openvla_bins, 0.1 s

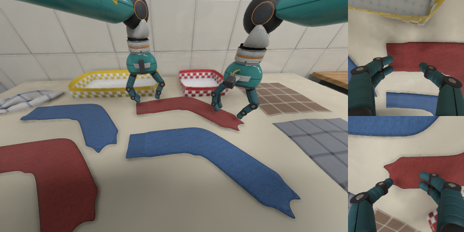R 179 -20 379, 0 77 64, -74 -42 52, 53, tips 0 -36 145, 12 35 146, -12 35 146. L -98 -73 430, 0 76 65, 98 -14 16, 53, tips 0 36 145, 12 -34 146, -12 -34 146. Base. Head 0 40. Camera 1050, 0 -77 -64

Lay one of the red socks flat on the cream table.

128 129 129 128 128 128 106 128 127 129 128 129 128 128 129 128 128 129 129 128 128 128 107 128 129 129 128 126 128 128 126 128 128 128 128 128 128
